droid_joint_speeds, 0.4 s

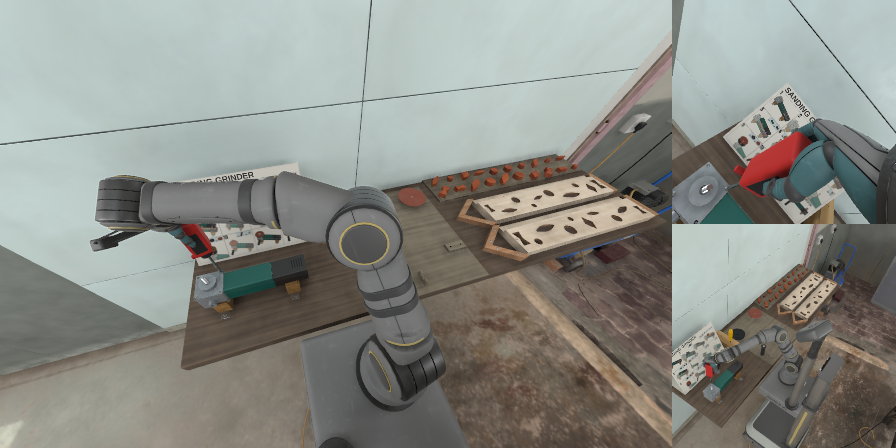R joints -11 26 61 81 122 -71 -108, 401 373 274, 0 1 -100, 99 12 0, 36, tips 10 13 104, 18 61 105, 5 64 105. Torso joints 585. Base. Camera 14 139 674, 63 -17 -76, -27 -96 0

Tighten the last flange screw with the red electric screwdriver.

[0.41, -0.05, 0.28, 0.17, 0.20, 0.39, -0.62, 0.74, 0.000, 0.000, 0.000, 0.000, 0.000, 0.000, 0.000, 0.000, 0.000, 0.000, 0.000, 0.000, 0.000]
